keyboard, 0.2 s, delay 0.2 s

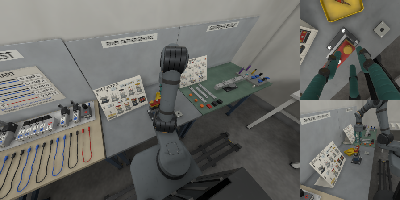R 111 580 559, 0 100 1, 96 0 29, 43. Camera 823, 0 75 66, 100 0 0

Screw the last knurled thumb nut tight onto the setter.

> d12 r14 s20 z27
